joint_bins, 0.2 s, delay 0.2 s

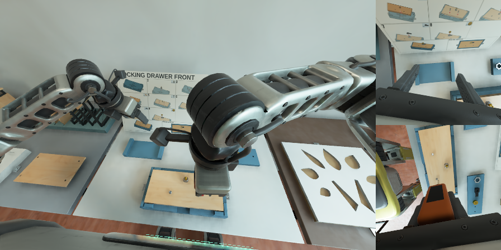R joints 88 15 -83 134 -87 97 26, 220 -21 236, 1 0 -100, 100 7 1, 42. L joints 43 57 -40 124 -118 93 35, 426 234 197, 33 -10 -94, -29 -96 0, 80. Torso joints 466. Base. Camera 117 7 535, 65 6 -76, 9 -100 0

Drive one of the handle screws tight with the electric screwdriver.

127 128 127 128 127 128 128 74 128 128 128 128 128 128 128 184 128 128 128 128
